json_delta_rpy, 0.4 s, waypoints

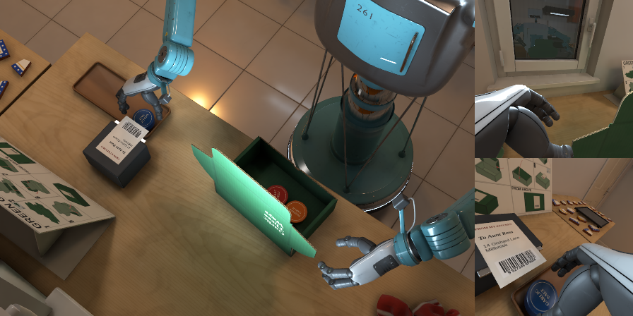R 562 -403 56, 21 13 -97, 36 -93 -5, 79, tips 15 -1 124, 21 94 125, 4 94 126. L 644 209 242, 2 -71 -71, -100 -3 0, 44, tips 15 -18 124, 21 -77 126, 4 -76 125. Base. Camera 992 265 1382, -32 -27 -91, -60 80 -2

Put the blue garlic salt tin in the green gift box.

{"right": {"position": {"x": 1.2, "y": -1.6, "z": -30.0}, "rotation": {"roll": -0.1, "pitch": 0.3, "yaw": 0.1}, "grip": 0.72, "thumb": {"thumb_x": 0.5, "thumb_y": 4.6, "thumb_z": 0.0}, "index": {"index_x": -0.8, "index_y": -4.4, "index_z": 0.0}, "middle": {"middle_x": 0.0, "middle_y": -5.1, "middle_z": -0.5}}, "left": {"position": {"x": -0.9, "y": 0.4, "z": -0.6}, "thumb": {"thumb_x": 0.1, "thumb_y": 0.0, "thumb_z": 0.0}, "index": {"index_x": 0.0, "index_y": 0.2, "index_z": 0.0}, "middle": {"middle_x": 0.0, "middle_y": -0.1, "middle_z": 0.0}}, "base": {"forward": -0.1, "left": 0.1, "turn_left": 0.0}}
